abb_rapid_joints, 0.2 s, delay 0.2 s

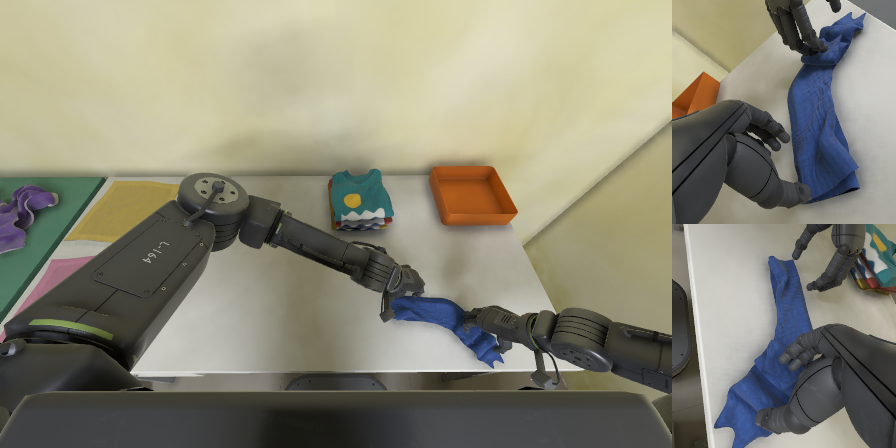R joints 70 98 -125 131 43 -24 10, 242 -332 816, -14 -14 -98, 73 66 -20, 52, tips 13 10 105, 18 73 105, 3 75 105, -11 70 102, -23 71 92. L joints 74 1 -118 95 40 -35 48, 342 -168 812, 0 0 -100, -26 97 0, 46, tips 12 -11 105, 18 -70 106, 3 -69 105, -11 -68 103, -24 -70 93. Torso joints 762. Base. Head 0 54. Camera 126 -3 1422, 58 0 -81, 0 -100 0
T_ROB_R: MoveAbsJ [70.2,98.3,-125.1,130.9,43.1,-24.3,10.0], vmax, fine, tool0;
T_ROB_R: g_MoveTo 51.5;
T_ROB_R: Set_thumb [12.8,9.9,104.5];
T_ROB_R: Set_index [18.5,73.4,104.8];
T_ROB_R: Set_middle [3.5,74.6,104.9];
T_ROB_R: Set_ring [-10.8,69.6,102.1];
T_ROB_R: Set_little [-23.2,71.1,91.5];
T_ROB_L: MoveAbsJ [73.6,1.0,-117.7,95.4,39.5,-34.8,48.0], vmax, fine, tool0;
T_ROB_L: g_MoveTo 46.2;
T_ROB_L: Set_thumb [12.3,-10.8,104.9];
T_ROB_L: Set_index [17.7,-69.8,105.6];
T_ROB_L: Set_middle [3.4,-69.5,105.4];
T_ROB_L: Set_ring [-10.8,-67.5,102.9];
T_ROB_L: Set_little [-23.8,-69.8,93.0];
Set_torso [761.7];
Set_base [0.0,0.0,0.0];
Set_head [-0.1,54.3];

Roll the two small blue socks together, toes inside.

T_ROB_R: MoveAbsJ [61.4,103.8,-110.8,131.0,68.2,-19.9,-15.0], vmax, fine, tool0;
T_ROB_R: g_MoveTo 48.9;
T_ROB_R: Set_thumb [12.9,8.8,104.5];
T_ROB_R: Set_index [17.7,69.8,105.5];
T_ROB_R: Set_middle [3.5,70.5,104.9];
T_ROB_R: Set_ring [-10.8,70.4,102.0];
T_ROB_R: Set_little [-23.1,71.5,91.4];
T_ROB_L: MoveAbsJ [75.7,4.4,-114.3,103.0,37.7,-42.4,54.4], vmax, fine, tool0;
T_ROB_L: g_MoveTo 55.9;
T_ROB_L: Set_thumb [12.7,-5.1,104.9];
T_ROB_L: Set_index [17.7,-73.9,105.7];
T_ROB_L: Set_middle [3.4,-73.6,105.5];
T_ROB_L: Set_ring [-10.8,-74.5,101.9];
T_ROB_L: Set_little [-23.2,-76.1,91.1];
Set_torso [762.8];
Set_base [-0.1,0.2,0.0];
